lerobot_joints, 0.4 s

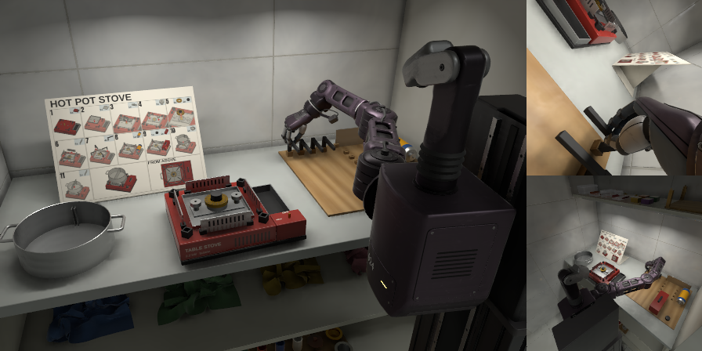R joints 94 116 -87 45 121 -74 -89, 125 -729 68, 7 -26 -96, 99 16 3, 1, tips 13 34 104, 20 47 105, 5 48 105, -8 34 53, -18 33 48. Torso joints 546. Base. Camera 407 556 643, -13 -87 -47, -99 14 1
{"j1.pos": 93.9, "j2.pos": 115.9, "j3.pos": -87.2, "j4.pos": 45.4, "j5.pos": 121.2, "j6.pos": -74.1, "j7.pos": -89.3, "grip.pos": 2, "thumb_x.pos": 12.5, "thumb_y.pos": 33.6, "thumb_z.pos": 104.0, "index_x.pos": 20.1, "index_y.pos": 47.4, "index_z.pos": 105.2, "middle_x.pos": 5.2, "middle_y.pos": 48.0, "middle_z.pos": 105.1, "ring_x.pos": -8.4, "ring_y.pos": 33.9, "ring_z.pos": 52.8, "little_x.pos": -17.6, "little_y.pos": 33.3, "little_z.pos": 47.5, "t1.pos": 545.5, "forward.pos": 0.0, "left.pos": 0.0, "turn_left.pos": 0.0}

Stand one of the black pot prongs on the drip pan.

{"j1.pos": 80.4, "j2.pos": 121.2, "j3.pos": -79.9, "j4.pos": 58.0, "j5.pos": 128.7, "j6.pos": -72.0, "j7.pos": -83.7, "grip.pos": 0, "thumb_x.pos": 18.8, "thumb_y.pos": 70.9, "thumb_z.pos": 78.1, "index_x.pos": 15.4, "index_y.pos": 27.1, "index_z.pos": 94.7, "middle_x.pos": 3.6, "middle_y.pos": 26.9, "middle_z.pos": 92.0, "ring_x.pos": -8.4, "ring_y.pos": 33.8, "ring_z.pos": 49.9, "little_x.pos": -17.5, "little_y.pos": 33.2, "little_z.pos": 44.6, "t1.pos": 545.5, "forward.pos": 0.0, "left.pos": 0.0, "turn_left.pos": 0.0}
